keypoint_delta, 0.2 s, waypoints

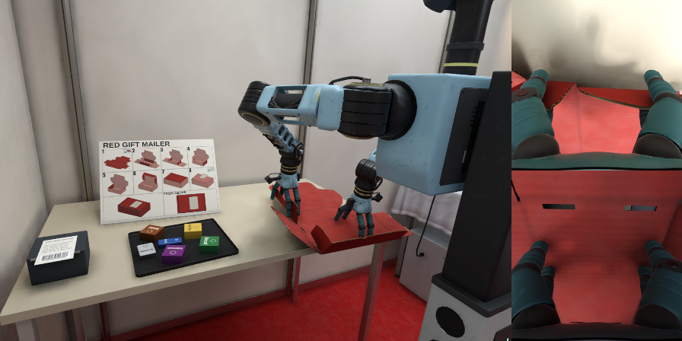R 360 473 936, -7 99 15, 40 16 -90, 112, tips 19 -66 131, 19 66 131, -19 66 131, -19 -66 131. L 128 433 1033, -2 99 13, -41 -13 91, 112, tips 19 65 131, 19 -66 131, -19 -66 131, -19 66 131. Base. Camera 1273, 1 28 96, 100 -4 0

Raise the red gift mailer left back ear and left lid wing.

R494511515512517475510490481t500500500i500498501m500499501r500501501 L490510512512513485513490483t499501500i500500500m500500500r500500500 B500500500
